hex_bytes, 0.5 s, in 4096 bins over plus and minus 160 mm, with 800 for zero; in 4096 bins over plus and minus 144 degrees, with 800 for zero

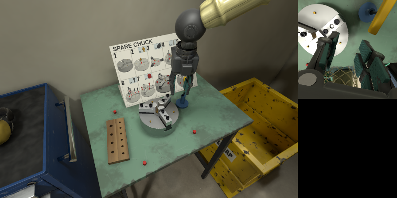R 104 398 449, -3 100 1, 100 3 2, 42. Camera 582, -3 71 70, 100 4 0

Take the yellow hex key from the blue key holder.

B6A98D8817F77FF8425F0
